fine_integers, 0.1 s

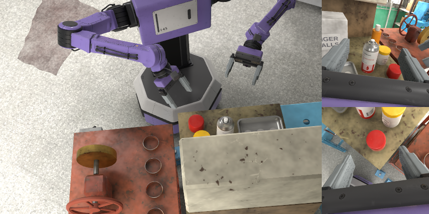R 526 -105 160, 46 32 -83, 57 -82 0, 86. L 556 124 220, 76 -65 -9, -65 -76 0, 94. Camera 1352 -295 1462, -53 7 -85, 28 96 -10
52604,-10502,16015,-27133,-8486,-8374,8568,55579,12361,22044,19016,-6972,17397,9400

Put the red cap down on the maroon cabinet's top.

done
